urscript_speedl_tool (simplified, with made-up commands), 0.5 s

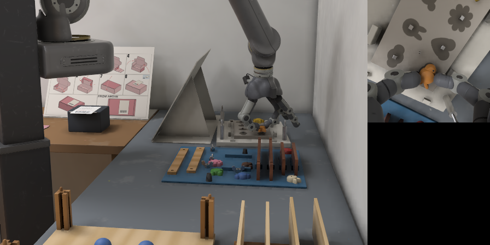R 248 406 1641, 3 99 16, 91 -9 41, 18, tips 0 -24 158, 30 117 164, 0 18 160, -30 111 168. Base. Camera 453, 0 23 97, 100 1 0

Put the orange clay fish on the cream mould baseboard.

speedl(in_tool([-0.002, -0.001, 0.003, 0.07, -0.05, 0.11]), a=5)
rq_move(250)
set_thumb([0.000, 0.000, 0.000])
set_index([0.000, 0.000, 0.000])
set_middle([0.000, 0.000, 0.000])
set_ring([0.000, 0.000, 0.000])
set_base([0.000, 0.000, 0.000])
